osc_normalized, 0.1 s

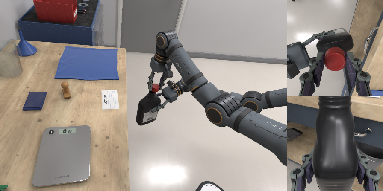R 664 60 843, 32 88 -35, 94 -34 0, 57. L 651 79 995, 0 1 -100, 54 84 1, 38. Camera 322 671 1537, 40 -62 -67, -76 -64 14

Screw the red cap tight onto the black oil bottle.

[0.000, 0.000, 0.000, 0.000, 0.000, 0.000, 0.34, -0.002, -0.002, 0.000, 0.000, 0.000, 0.000, 0.39]
